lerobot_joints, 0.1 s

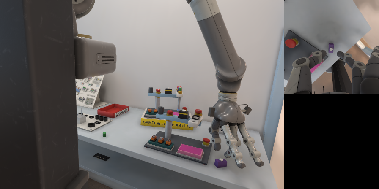R joints 40 59 -23 105 33 29 57, 298 -449 71, -7 -3 -100, -90 -42 8, 33, tips 0 -29 176, 30 124 157, 0 27 178, -30 123 159. Torso joints 914. Base. Camera -338 -290 385, 95 22 -21, 23 -97 4
{"j1.pos": 40.0, "j2.pos": 59.3, "j3.pos": -23.5, "j4.pos": 104.8, "j5.pos": 33.0, "j6.pos": 28.6, "j7.pos": 57.4, "grip.pos": 22, "thumb_x.pos": 0.0, "thumb_y.pos": -29.2, "thumb_z.pos": 175.8, "index_x.pos": 30.3, "index_y.pos": 124.3, "index_z.pos": 157.4, "middle_x.pos": 0.0, "middle_y.pos": 27.5, "middle_z.pos": 178.2, "ring_x.pos": -30.3, "ring_y.pos": 122.9, "ring_z.pos": 158.7, "t1.pos": 914.5, "forward.pos": 0.0, "left.pos": 0.0, "turn_left.pos": 0.0}

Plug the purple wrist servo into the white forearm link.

{"j1.pos": 40.3, "j2.pos": 59.5, "j3.pos": -23.4, "j4.pos": 104.7, "j5.pos": 33.0, "j6.pos": 28.5, "j7.pos": 57.2, "grip.pos": 20, "thumb_x.pos": 0.0, "thumb_y.pos": -28.8, "thumb_z.pos": 175.9, "index_x.pos": 30.3, "index_y.pos": 124.1, "index_z.pos": 157.8, "middle_x.pos": 0.0, "middle_y.pos": 26.0, "middle_z.pos": 178.2, "ring_x.pos": -30.3, "ring_y.pos": 125.7, "ring_z.pos": 156.0, "t1.pos": 914.5, "forward.pos": 0.0, "left.pos": 0.0, "turn_left.pos": 0.0}
